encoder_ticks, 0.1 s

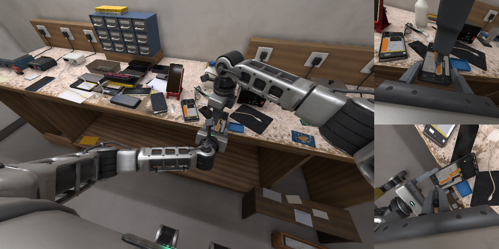R joints 77 4 -81 62 -105 91 -13, 514 11 119, 0 0 -100, 94 -34 0, 11. L joints 36 17 -77 90 -30 -64 -96, 526 6 39, 92 -9 -37, -10 -99 -1, 74. Torso joints 418. Camera 116 21 508, 64 18 -75, 27 -96 0
2926,2088,1125,2750,853,3082,1902,11,2453,2236,1175,3077,1712,1318,961,74,418

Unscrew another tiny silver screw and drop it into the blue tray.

2916,2086,1143,2751,835,3091,2235,0,2453,2237,1175,3077,1709,1318,962,64,418
